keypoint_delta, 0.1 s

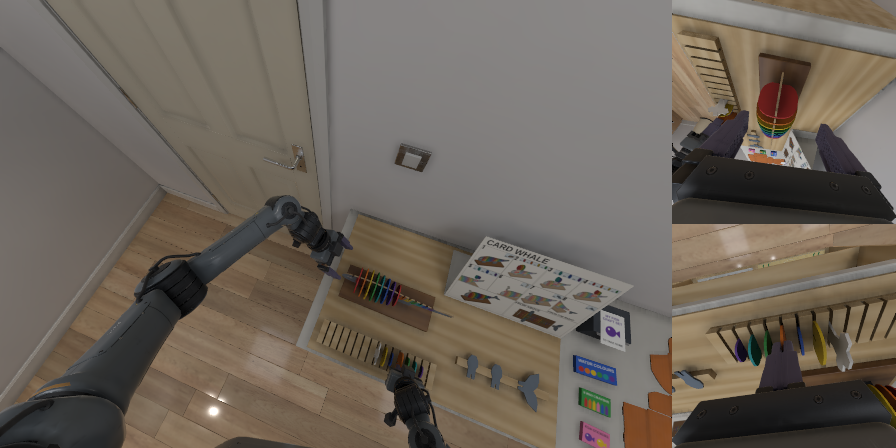R 201 954 -101, 10 97 24, -93 0 36, 3. L 19 822 222, 49 85 -21, 38 1 92, 94. Base. Camera 1041, 0 92 39, 100 0 0

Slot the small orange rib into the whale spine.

R500488500496500502504500498 B500500500
